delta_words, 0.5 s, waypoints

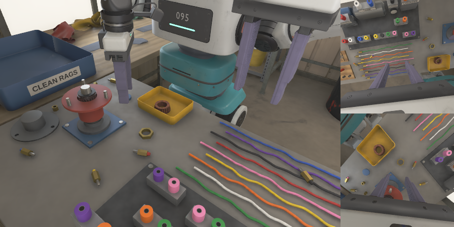R -112 330 510, -1 100 0, 1 0 -100, 56. L 157 208 338, 0 100 0, -78 0 63, 56. Base. Camera 1326, 1 62 79, 100 -2 0

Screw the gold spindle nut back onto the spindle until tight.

R right 48 down 92 near 10 ccw 7 L away 1 tipaway 0 B500500500
